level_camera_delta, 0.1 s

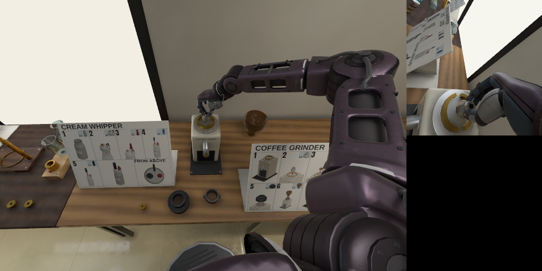R 9 450 474, 0 100 1, -80 -1 61, 12, tips 12 23 104, 20 47 105, 5 49 105, -9 36 47, -18 35 42. Base. Head -22 51. Camera 724, 0 78 63, 100 0 0

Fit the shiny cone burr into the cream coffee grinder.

R501517500500500500488t503515496i498489495m500496498r500500500l500500500 B500500500
